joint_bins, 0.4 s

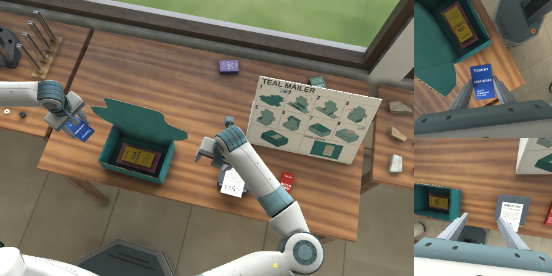R joints 88 58 -85 109 97 -84 53, 567 -286 177, 1 21 -98, -2 -98 -21, 89. L joints 102 42 -108 111 94 -78 -43, 568 214 148, 1 0 -100, -94 35 -1, 56. Torso joints 684. Base. Camera 198 -385 1368, 35 11 -93, 29 -96 0

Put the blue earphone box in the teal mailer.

128 128 128 128 128 128 128 178 128 87 134 127 132 130 197 93 127 128 128 128
